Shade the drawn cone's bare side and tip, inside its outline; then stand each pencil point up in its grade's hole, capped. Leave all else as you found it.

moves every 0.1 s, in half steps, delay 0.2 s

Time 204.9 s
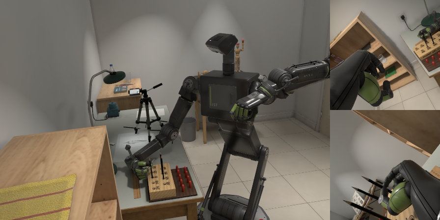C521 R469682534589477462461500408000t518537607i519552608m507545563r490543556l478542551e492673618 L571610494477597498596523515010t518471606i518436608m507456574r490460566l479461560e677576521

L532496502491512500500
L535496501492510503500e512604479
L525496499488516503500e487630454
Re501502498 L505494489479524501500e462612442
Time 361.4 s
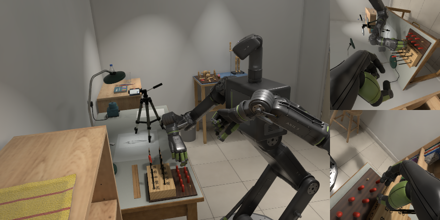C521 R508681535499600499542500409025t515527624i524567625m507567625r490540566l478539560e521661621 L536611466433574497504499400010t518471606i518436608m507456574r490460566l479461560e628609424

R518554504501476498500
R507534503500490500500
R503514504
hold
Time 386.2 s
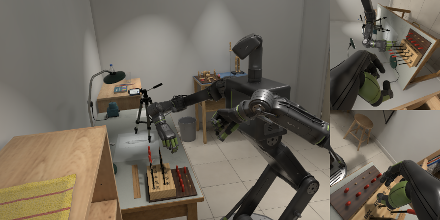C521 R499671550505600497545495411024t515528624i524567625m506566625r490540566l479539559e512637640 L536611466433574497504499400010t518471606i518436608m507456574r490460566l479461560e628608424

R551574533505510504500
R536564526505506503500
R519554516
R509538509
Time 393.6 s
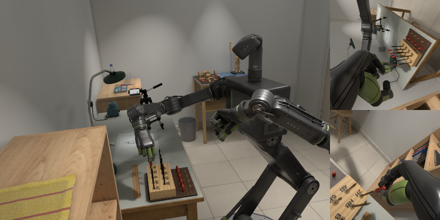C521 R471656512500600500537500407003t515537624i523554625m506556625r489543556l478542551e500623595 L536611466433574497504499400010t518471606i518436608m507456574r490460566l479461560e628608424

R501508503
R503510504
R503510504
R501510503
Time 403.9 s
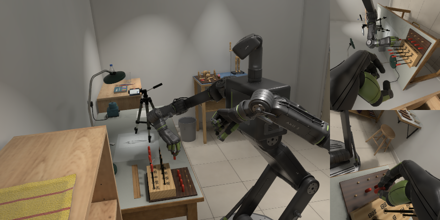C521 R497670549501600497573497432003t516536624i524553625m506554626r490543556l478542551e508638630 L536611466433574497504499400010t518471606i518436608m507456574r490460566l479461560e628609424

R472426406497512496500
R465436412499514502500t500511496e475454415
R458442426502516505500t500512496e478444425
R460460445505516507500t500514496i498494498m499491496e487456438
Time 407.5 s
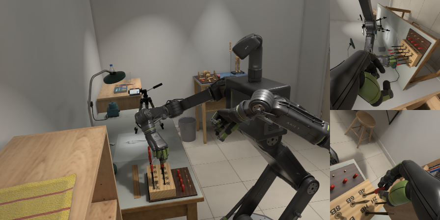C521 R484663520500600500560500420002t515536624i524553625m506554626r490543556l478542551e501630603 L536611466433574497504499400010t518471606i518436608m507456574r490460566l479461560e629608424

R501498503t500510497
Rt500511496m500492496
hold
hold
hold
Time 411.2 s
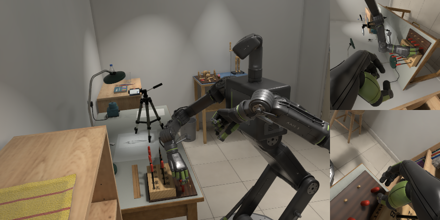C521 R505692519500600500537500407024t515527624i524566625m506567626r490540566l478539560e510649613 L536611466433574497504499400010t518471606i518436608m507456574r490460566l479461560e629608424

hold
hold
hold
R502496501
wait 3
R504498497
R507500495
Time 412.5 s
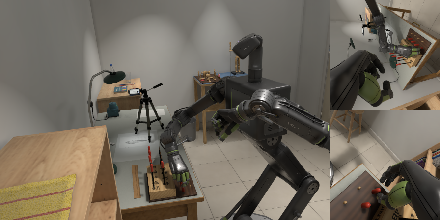C521 R506695517500600500537500407024t515527624i524566625m506567626r490540566l478539560e511650613 L536611466433574497504499400010t518471606i518436608m507456574r490460566l479461560e629608424

R501518503
R501512503
hold
hold
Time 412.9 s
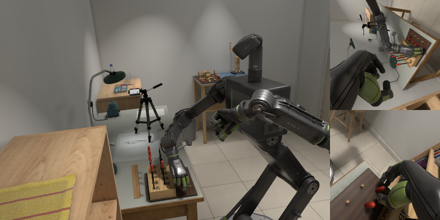C521 R506700517500600500537500407024t515527624i524566625m506567626r490540566l478539560e513652613 L536611466433574497504499400010t518471606i518436608m507456574r490460566l479461560e629608424

Rt500505500i500495500m500494500
hold
Ri500495500m500494500
Rt500504500i500495500m500494500
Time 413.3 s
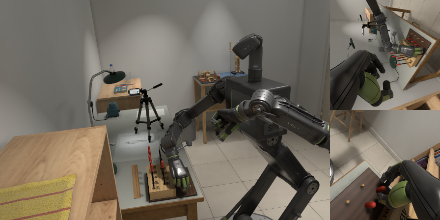C521 R506700517500600500537500407017t515531624i524563625m506562626r490540566l478539560e513652612 L536611466433574497504499400010t518471606i518436608m507456574r490460566l479461560e629608424

Rt500504500i500495500m500494500
Rt500504500i500494500m500494500
Rt500504500i499494500m500494499
Rt500499500i499494500m500499499
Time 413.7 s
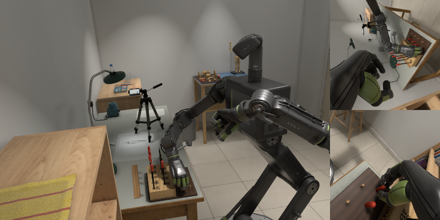C521 R506700517500600500537500407008t515535624i524558626m506556626r490540566l478539560e513652613 L536611466433574497504499400010t518471606i518436608m507456574r490460566l479461560e629608424

Rt500505499i499498499m500498499
Rt501512496i499496497m500496497r500500498l501501498
Rt502514496m500494498r500500497
Rl501501497
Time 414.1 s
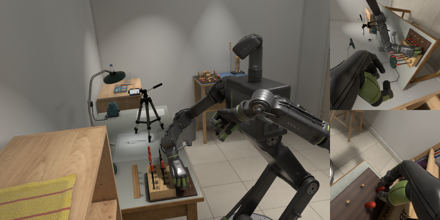C521 R506700517500600500537500407005t515535625i524555626m506555626r490540565l478539559e513652613 L536611466433574497504499400010t518471606i518436608m507456574r490460566l479461560e629608424

Rt501511496i499495498r500500497
Rm499494497r500500497l501500498
Ri498494498l500500498
Rr500500497l500500498
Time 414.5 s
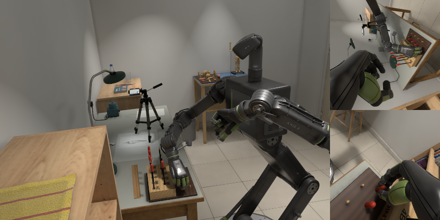C521 R506700517500600500537500407004t515536624i524556625m506554626r490540562l479540556e513652613 L536611466433574497504499400010t518471606i518436608m507456574r490460566l479461560e629608424

R502492501t501511497m500494497l500500498
R502484501i499493498r500501497l500501498
R501476503t501512496l500501498
R501470503r500501498l500501498
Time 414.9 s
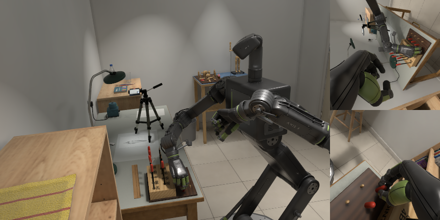C521 R506698517500600500537500407004t515536624i524556625m506554626r490540559l478540554e512652612 L536611466433574497504499400010t518471606i518436608m507456574r490460566l479461560e629608424

R502460501t501513496r500501498l500501498
R499452502m500493497
R496438505500496500500i498493497r500501499
R490422511501490498500t501513495r500502499
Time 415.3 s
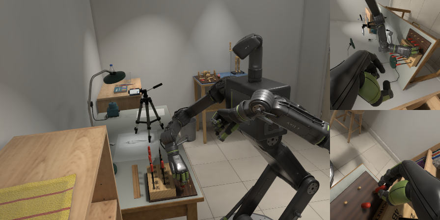C521 R506690517500600500537500407003t515537624i525556626m506554626r490542556l478542551e510649613 L536611466433574497504499400010t518471606i518436608m507456574r490460566l479461560e629608424

R479404521500476496500
R466394533500464496500t501514495m499493496
R457394544503458493500i497492497
R451400552508456493500
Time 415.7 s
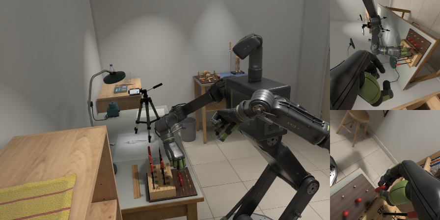C521 R501671522502600501552500415003t515537624i525556625m506554626r490543555l478542551e505639612 L536611466433574497504499400010t518471606i518436608m507456574r490460566l479461560e629608424

R448408562511462492500
R448418566512470494500
R447438559502476501500
R451462547490482506500e491460518
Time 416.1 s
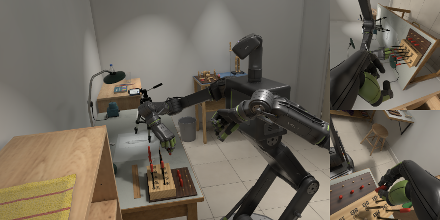C521 R490652534505599509574502433003t515537624i524556625m506553625r490543555l478542551e500626608 L536611466433574497504499400010t518471606i518436608m507456574r490460566l479461560e629608424

R464496534486492506500e497476534
R480520519487502505500e502502532
R494520508e503510517
hold
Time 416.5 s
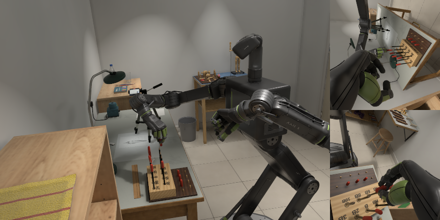C521 R481650541501600500578500438003t515537624i524556625m506553625r490543555l478542551e499621614 L536611466433574497504499400010t518471606i518436608m507456574r490460566l479461560e629608424

hold
R502498501
hold
hold
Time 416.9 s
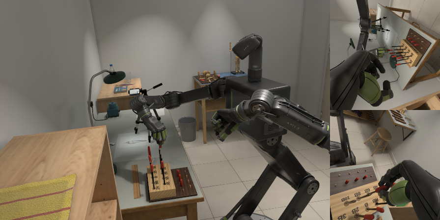C521 R481651541500600500578500438003t515537624i524556625m506553625r490543555l478542551e499622614 L536611466433574497504499400010t518471606i518436608m507456574r490460566l479461560e629608424

R501500503
R501500503
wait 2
R500500504
R499506506
R499508506
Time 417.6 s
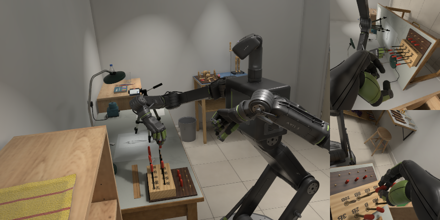C521 R481651541500600500578500438003t515537624i524556625m506553625r490543555l478542551e499622614 L536611466433574497504499400010t518471606i518436608m507456574r490460566l479461560e629608424

R499508506t500514495m500494497
R499508506
R498510508
R498510508
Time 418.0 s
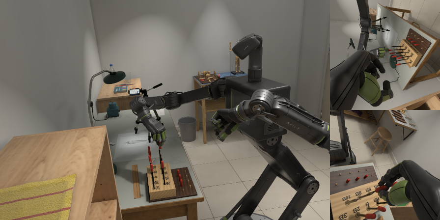C521 R481653542500600500578500438003t515537624i524556625m506554625r490543555l478542551e500623615 L536611466433574497504499400010t518471606i518436608m507456574r490460566l479461560e629608424

R500508504
R501508503
R501510503
R501510503
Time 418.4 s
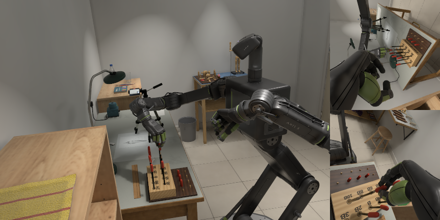C521 R480656543500600500578500437003t515537624i524556625m506554625r490543555l478542551e500624615 L536611466433574497504499400010t518471606i518436608m507456574r490460566l479461560e629608424

R501508503
R501510503
R501510503
R501510503
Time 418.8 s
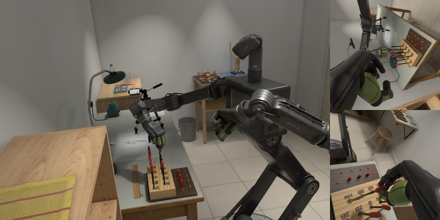C521 R480658543500600500578500437003t515537624i524556625m506554625r490543555l478542551e500625615 L536611466433574497504499400010t518471606i518436608m507456574r490460566l479461560e629608424

R501510503
R502510501
R502508501
R501508503
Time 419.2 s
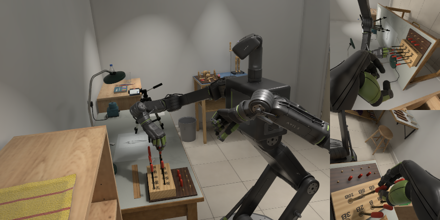C521 R480661543500600500578500438003t515537624i524556625m506554625r490543555l478542551e501627615 L536611466433574497504499400010t518471606i518436608m507456574r490460566l479461560e629608424

R503510504
R503510504
R501508503
R501506503
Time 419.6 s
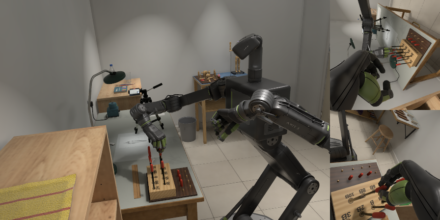C521 R480663542500600500578500438003t515537624i524556625m506554625r490543555l478542551e501628616 L536611466433574497504499400010t518471606i518436608m507456574r490460566l479461560e629608424

R501504503
R501502503
R501502503
R501502503
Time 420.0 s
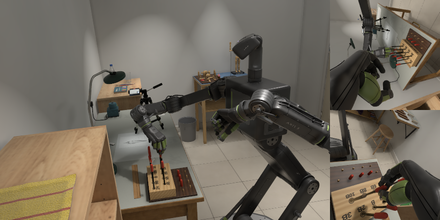C521 R480665543500600500578500437003t515537624i524556625m506554625r490543555l478542551e501628616 L536611466433574497504499400010t518471606i518436608m507456574r490460566l479461560e629608424

R501498503
hold
hold
hold
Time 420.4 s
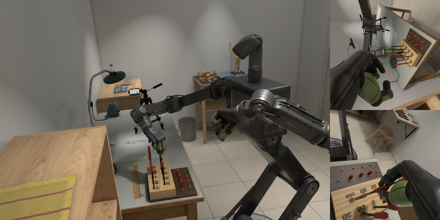C521 R480665543500600500578500437003t515537624i524556625m506554625r490543555l478542551e501628616 L536611466433574497504499400010t518471606i518436608m507456574r490460566l479461560e628608424

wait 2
Rt500510497i499494498m500496498
Rt500503499i500498499m500499499
Rt500499500i500501500m500501500
Rt500497500i500504500m500503500
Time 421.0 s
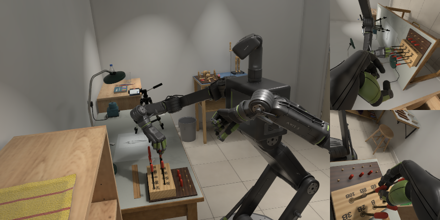C521 R480665543500600500578500438004t514537624i524556625m506555626r490543555l478542551e501628616 L536611466433574497504499400010t518471606i518436608m507456574r490460566l479461560e629608424

Rt500495500i500506500m500506500
Rt500490500i500510500m500512500r500499502l500499501
Rt500493500r500498506l501498505
Rt501497500i500504500m500505500r500498504l501499504
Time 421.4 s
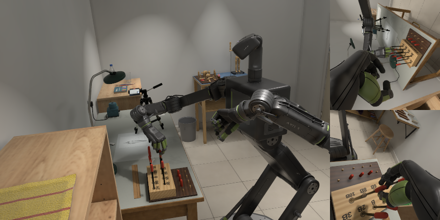C521 R480665543500600500578500438013t514532624i524561625m506559625r490543555l478542551e501628616 L536611466433574497504499400010t518471606i518436608m507456574r490460566l479461560e629608424

Rr500498506l500500504
Rr500499505l500499504
R501496503
R501486503l501499503
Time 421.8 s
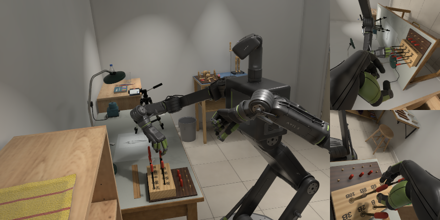C521 R480665543500600500578500438024t515528624i524567625m506567626r490540563l478540557e501628616 L536611466433574497504499400010t518471606i518436608m507456574r490460566l479461560e629608424

R501476503r500500502
R504468502
R509466500499502502500
R528466489499510502500
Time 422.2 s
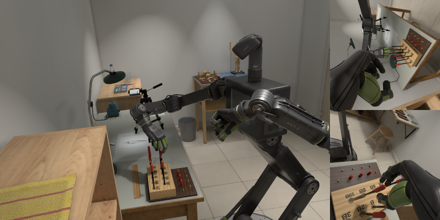C521 R480661543500600500578500438024t515528624i524567625m506567626r490540566l479539560e501627615 L536611466433574497504499400010t518471606i518436608m507456574r490460566l479461560e629608424

R549480477500520500500
R571524468500530500500
R579566465500538500500
R570596469501540503500
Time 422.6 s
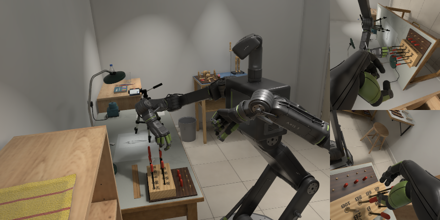C521 R488657539499600500571500430024t515528624i524567625m506567626r490540566l479539560e501627618 L536611466433574497504499400010t518471606i518436608m507456574r490460566l479461560e629608424

R557610474502538505500
R541606475499534502500e527550513
R528594478498528499500
R515576487499518497500
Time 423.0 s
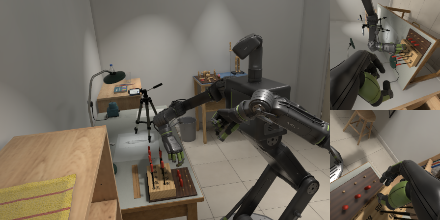C521 R503681531498600501545502411024t515528624i524567625m506567626r490540566l479539560e508641624 L536611466433574497504499400010t518471606i518436608m507456574r490460566l479461560e629608424

R507556495498508499500
R503528499
hold
R501498503500500500500
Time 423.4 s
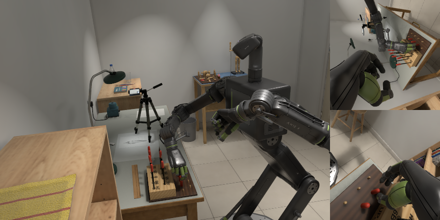C521 R505693528499600500537500407024t515528624i524567625m506567626r490540566l479539560e511647624 L536611466433574497504499400010t518471606i518436608m507456574r490460566l479461560e629608424

hold
R501500503
R498508504
R498518504501502498500
R498522504
R499522502
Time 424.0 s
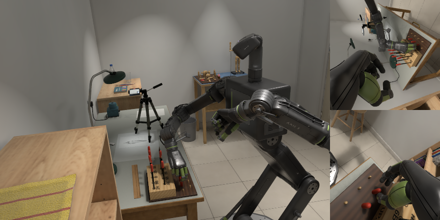C521 R505695528500600500537500407024t515528624i524567625m506567626r490540566l479539560e512648623 L536611466433574497504499400010t518471606i518436608m507456574r490460566l479461560e629608424

R501516503
R501510503
R501504503
hold
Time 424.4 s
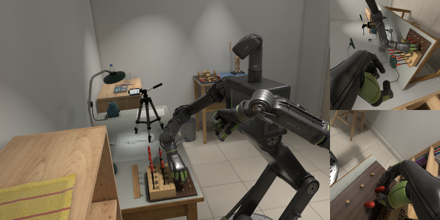C521 R504699528500600501537501407024t515528624i524567625m506567626r490540566l479539560e513649623 L536611466433574497504499400010t518471606i518436608m507456574r490460566l479461560e629608424

Ri500499500m500498500
R502498501t500504500i500495500m500495500
Rm500495500
Ri500495500m500494500
R501498503t500503500i500495500m500494500
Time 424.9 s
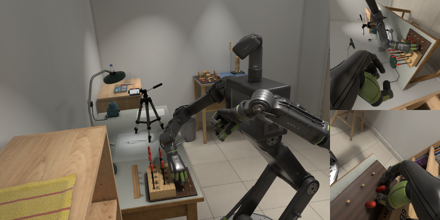C521 R504700528500600501536500407019t515529624i524564626m506564626r490540566l479539560e513649623 L536611466433574497504499400010t518471606i518436608m507456574r490460566l479461560e629608424

Rt500503501i500495500m500494500
Rt500503501i500494500m500494500
Rt500504500i500494500m500494500
Rt500504500i499494500m500497500
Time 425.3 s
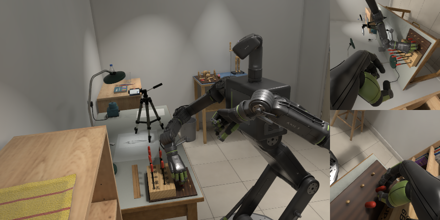C521 R504700528500600501536500407010t515533624i524559626m506557626r490540566l479539560e513649623 L536611466433574497504499400010t518471606i518436608m507456574r490460566l479461560e629608424

Rt500506498i499498499m500498498
Rt501512496i498496498m499495497r500500498l500500498
Rt501516494i498494497m499493496r500500497
Rt501512496i499494497m500494497l501500497
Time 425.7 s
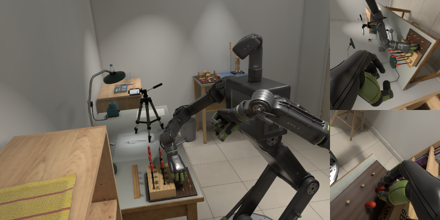C521 R504700528500600501536500407005t515534625i524555626m506554626r490540566l479539560e513649623 L536611466433574497504499400010t518471606i518436608m507456574r490460566l479461560e629608424

Rm500494497r500500497
Rr500500497l501501497
hold
Rr500500497l500500498
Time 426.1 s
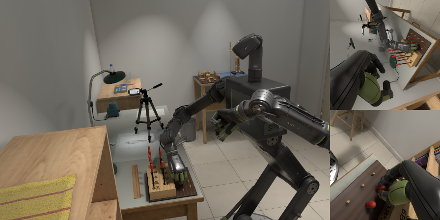C521 R504700528500600501536500407004t516536624i524555625m506554626r491540562l479539556e513649623 L536611466433574497504499400010t518471606i518436608m507456574r490460566l479461560e629608424

Rl500500498
Rr499500497l500500498
R501494503
R501488503t500511497r500501498l500501498
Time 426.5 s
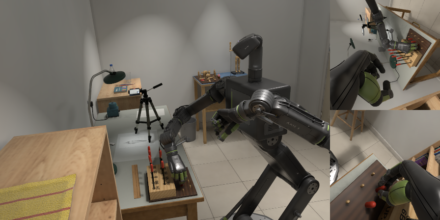C521 R504700528500600501536500407004t516536624i524555625m506554625r491540559l479540554e513649623 L536611466433574497504499400010t518471606i518436608m507456574r490460566l479461560e629608424

R501478503
R502472501
R502464501r499501499l500501499
R501458503
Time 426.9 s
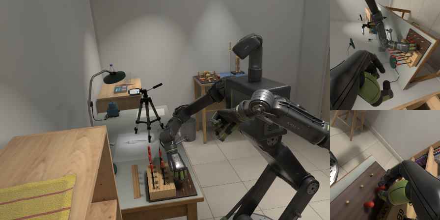C521 R504696528500600501536500407004t515536625i524555625m506554625r491541557l479541551e512648623 L536611466433574497504499400010t518471606i518436608m507456574r490460566l479461560e629608424

R498446504498500499500
R500432509498502499500r500502499
R492418525498506499500
R482410547498512499500
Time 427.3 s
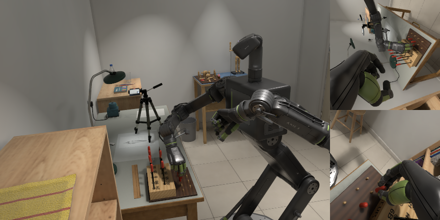C521 R504687529501600500536500407004t515536625i524555625m506554625r490542556l478542551e510646624 L536611466433574497504499400010t518471606i518436608m507456574r490460566l479461560e629608424

R468408558499516497500t501512496e493452552
R454410558500514496500t501514495i498494498m499493496
R446410552501512498500t501515495i498493498m499492496
R443410546499516502500t501515495i498492497
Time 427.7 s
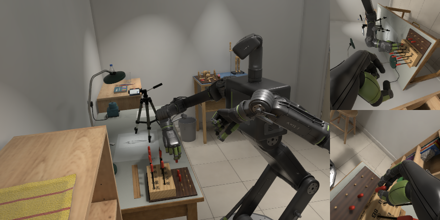C521 R497665540502600499527499404003t515536624i524555625m506554625r490543556l478542551e508634634 L536611466433574497504499400010t518471606i518436608m507456574r490460566l479461560e628608424

R442422541499516502500t501510497i498494498m500494498
R444442542501514503500
R451472537501510503500m500494497
R467502526502506501500
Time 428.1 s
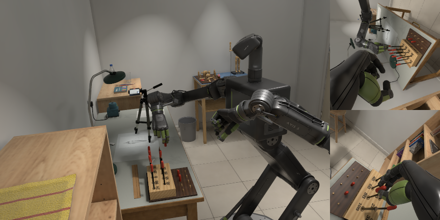C521 R484649549500600499516499401003t515536624i524555626m506554626r490543556l478542551e507626638 L536611466433574497504499400010t518471606i518436608m507456574r490460566l479461560e628608424

R481512515500504500500
hold
hold
hold
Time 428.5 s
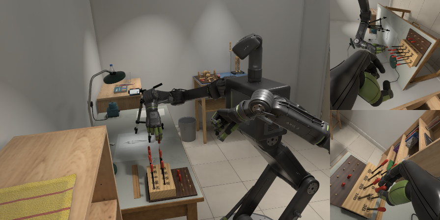C521 R479650553500600499512499401004t516536624i524555626m506554625r490543556l478542551e508626640 L536611466433574497504499400010t518471606i518436608m507456574r490460566l479461560e628608424

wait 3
R502498501
hold
Rt499511496m500495497
hold
hold
R501504503
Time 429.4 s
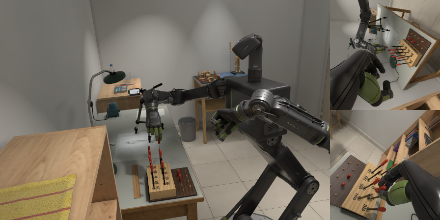C521 R479650553500600499512499401004t515536624i524555626m506554625r490543556l478542551e508626640 L536611466433574497504499400010t518471606i518436608m507456574r490460566l479461560e628608424

R500508504
R499510506
R499508506
R501508507
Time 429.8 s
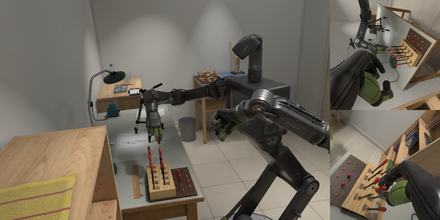C521 R479651553500600499512499401004t514536624i524555626m506554625r490543556l478542551e508626640 L536611466433574497504499400010t518471606i518436608m507456574r490460566l479461560e628608424

R501508507
R500508504
R501510503
R502510501t501510497
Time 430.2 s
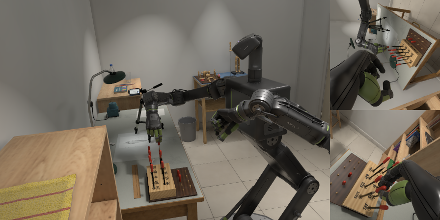C521 R479654554500600499512499401004t514536624i524555626m506554625r490543556l478542551e509627641 L536611466433574497504499400010t518471606i518436608m507456574r490460566l479461560e628608424

R502510501
R502508501
R501510503
R501510503
